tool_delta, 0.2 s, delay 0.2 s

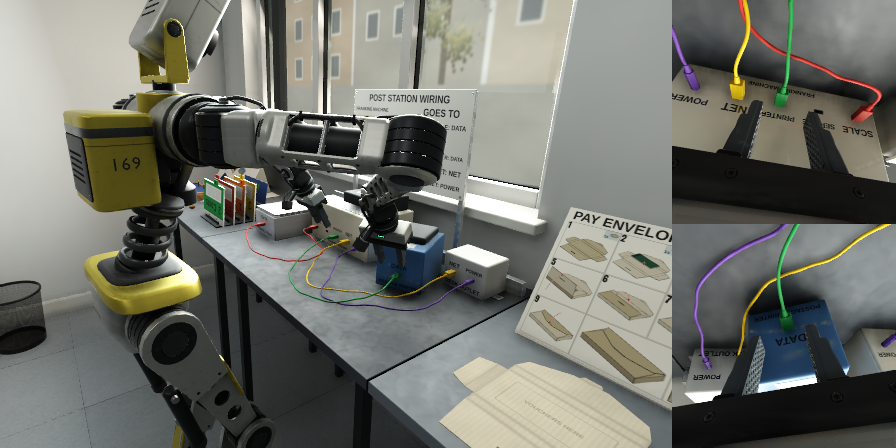R 143 380 895, 24 88 41, -86 0 51, 43. L -36 382 1203, 40 87 28, -58 0 82, 43. Base. Camera 1248, 1 31 95, 100 -2 0

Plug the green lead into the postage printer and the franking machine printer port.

R532494426500500500512 L529506425500500500512 B500500500
